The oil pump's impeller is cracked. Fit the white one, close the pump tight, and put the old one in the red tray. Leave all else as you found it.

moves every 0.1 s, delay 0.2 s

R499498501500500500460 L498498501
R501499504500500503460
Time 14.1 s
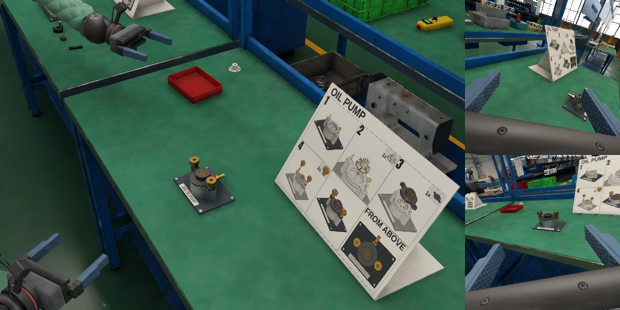C540 R426700421550507586587494450110e342805397 L447686590587507452452495412110e305674702

R505500509500501508460 L499498500
R511502516500502516500 L499499500
R516504522500503523500
R520506527499505528460
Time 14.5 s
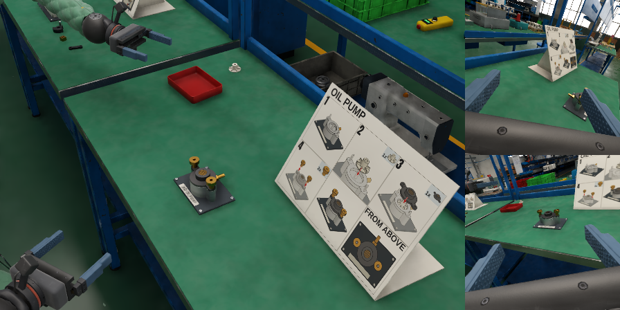C540 R428701423550511586586501450110e342804395 L447686590587507452452495412110e305673702

R522507530499507531460
R522507531499509531468e512464469
R522507531499511531500
R522506530499512530500
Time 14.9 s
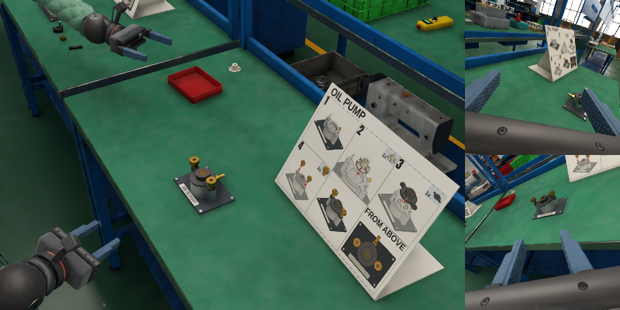C540 R437704434547532582575534443038e343794383 L447686590587507452452495412110e305673702

R522506530498513530500
R523506529498515530500
R522505529498516528500e526445478
R521504528497517526500e527444482
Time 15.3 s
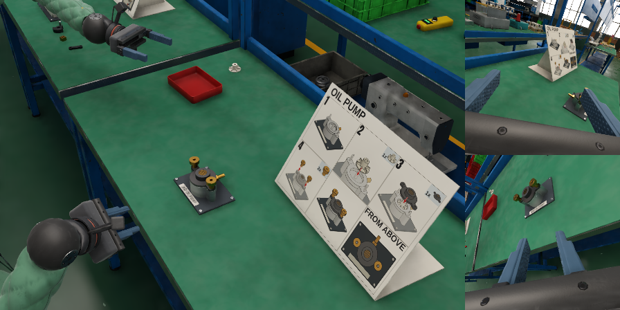C540 R446707447542553573544559432036e349776371 L447686590587507452452495412110e305673702

R519504526497517524500e528447488
R517503524497516521500e526450492
R515503520497515517500e521450492
R513502517497514514500e520455496
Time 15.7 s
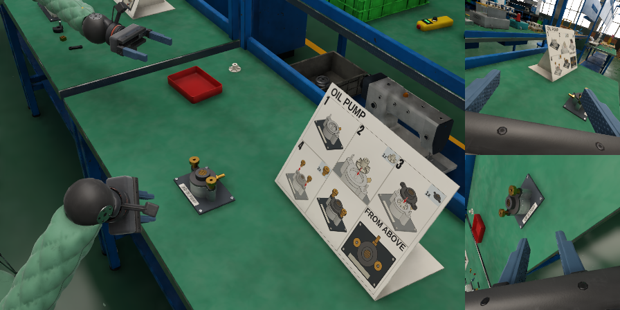C540 R455710458535571562504565424036e360754363 L447686590587507452452495412110e305673702

R512502515497513513500e524472506
R512503517497514514500e534493522
R515504520496516515500
R516504522495517516500
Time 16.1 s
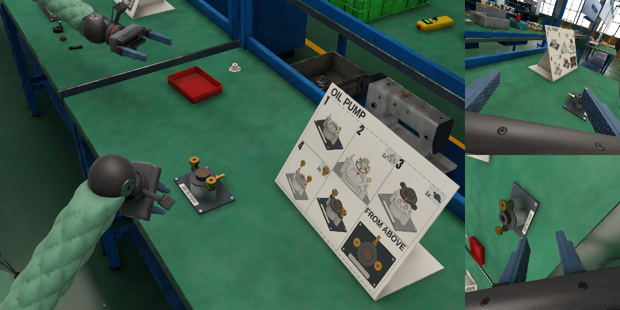C540 R461712465530580551476559423036e367737361 L447686590587507452452495412110e305673702

R517504524494520516500
R519505527493523517500
R520507529491526517500
R521507529490527517500e544493550
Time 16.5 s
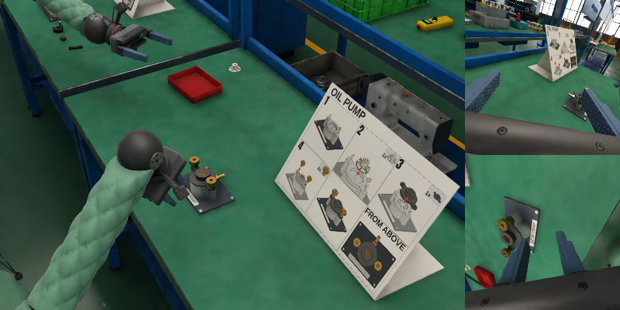C540 R468715474522590538444544430036e383737375 L447687590587507452452495412110e305673702

R521507528490526515500e537479540
R521506528489527513500e532466532
R520506527488527511500e529463531
R518506524489525509500e527467533
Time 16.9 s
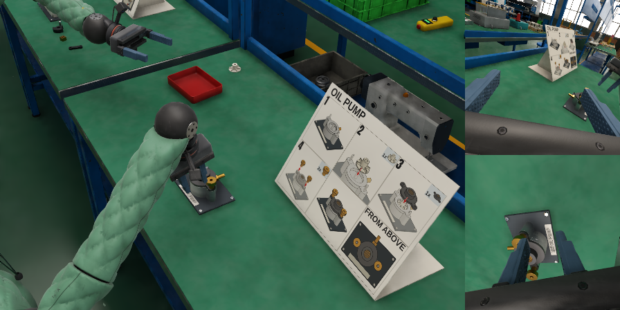C540 R477719486510598518414518453036e400733393 L447687590587507452452495412110e305673702

R514505520491519507500e521473528
R510503513494514504500e514478519
R504500506497507502500
R500499502499503500500
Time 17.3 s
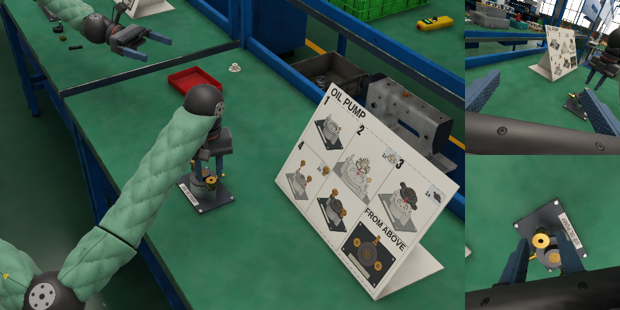C540 R484722495501600502402501481036e410719404 L447687591587507452452495412110e305673702

hold
hold
hold
R499498501
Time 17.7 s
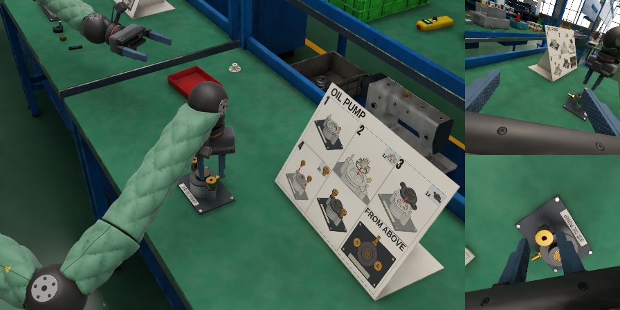C540 R485722496500600500401500486036e411715405 L447686590587507452452495412110e305673702

R499497501
R498496501
hold
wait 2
R498504502500500500497e501496501
